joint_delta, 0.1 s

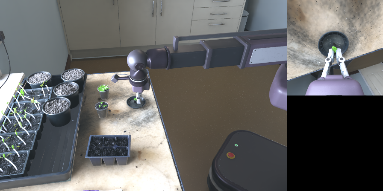R joints -47 113 113 -8 -92 18, 544 495 823, 7 -12 -99, 48 -86 14, 5. Torso joints 516. Camera 91 1075 1407, 47 -64 -61, -80 -60 0

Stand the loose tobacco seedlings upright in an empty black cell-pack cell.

R500500500500500500501 T521
